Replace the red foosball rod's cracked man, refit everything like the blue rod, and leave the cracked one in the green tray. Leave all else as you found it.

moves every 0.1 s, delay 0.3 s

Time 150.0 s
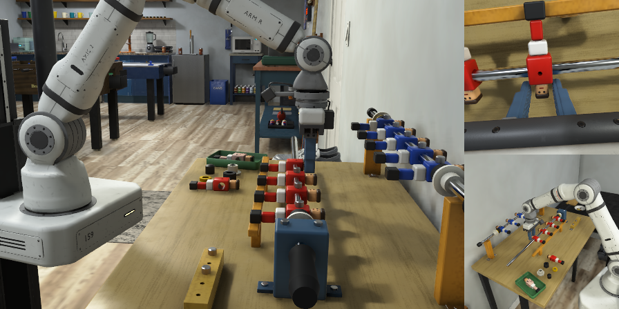C513 R540566498500600500512500599030e457467512

R491474484
R486481474
R482487465
R478494456
R476498450
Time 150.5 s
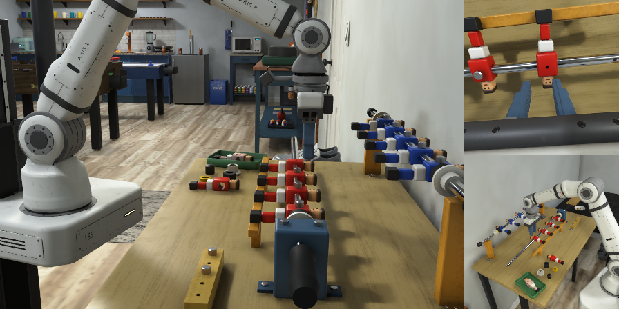C513 R537556494500600500512500599030e451464510

R474500447
R474500447
R474499448
R474500448
R474500447
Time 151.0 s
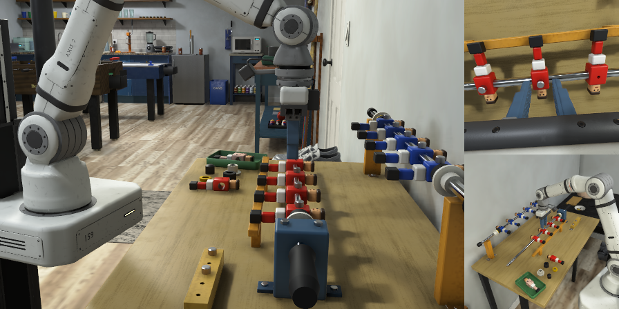C513 R525554471500600500512500599030e444461502

R474500447
R474500448
R474500448
R474500448
R474500448
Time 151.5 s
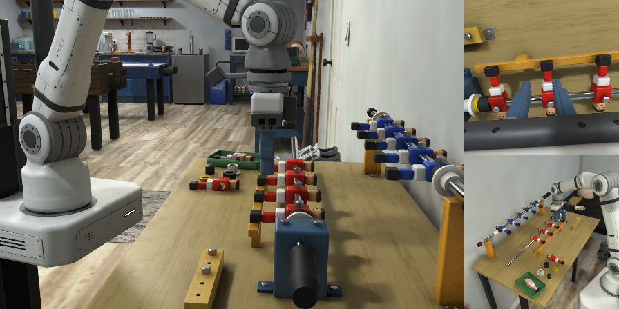C513 R510554442500600500512500599030e440462493

R474502449
R476506451
R480512460
R485517469
R488525477
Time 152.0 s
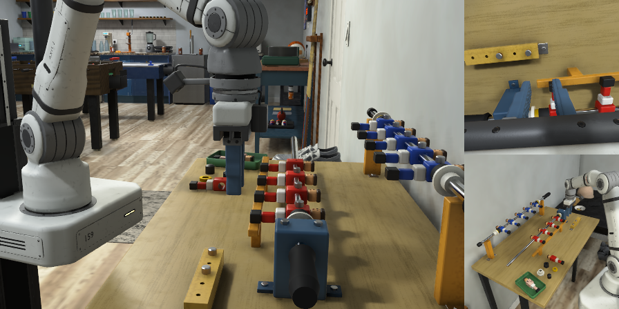C513 R497555417500600501512499599030e438465482

R491532482
R495535489
R497532494
R499525498
R500518500
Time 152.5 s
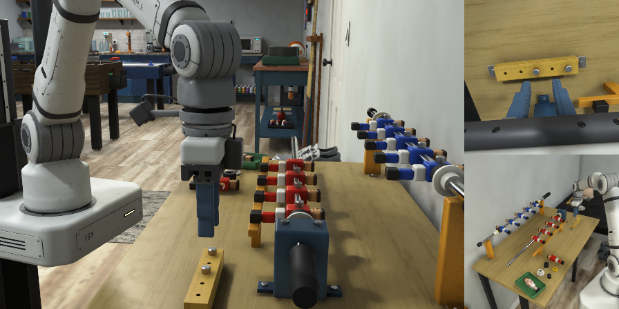C513 R491568406500600501512500599030e439471472

R500511501
R500507501
R500504500
hold
R500501500
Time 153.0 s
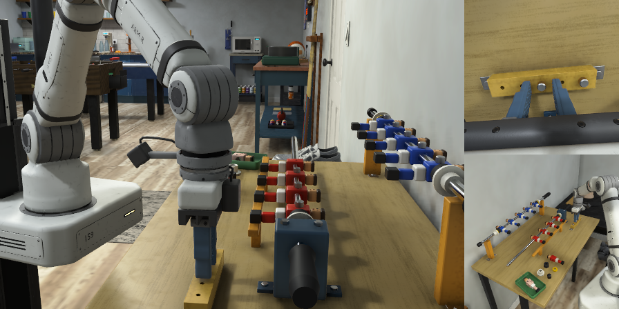C513 R490577405500600500512500599030e441473470

hold
hold
R500501500500500499471
hold
hold
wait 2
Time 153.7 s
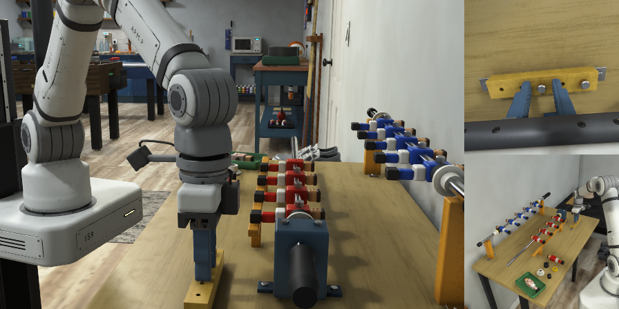C513 R490577405500600500512500599023e441473470

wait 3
R500499500
R500495500
R500490500
R500485500
R500478500
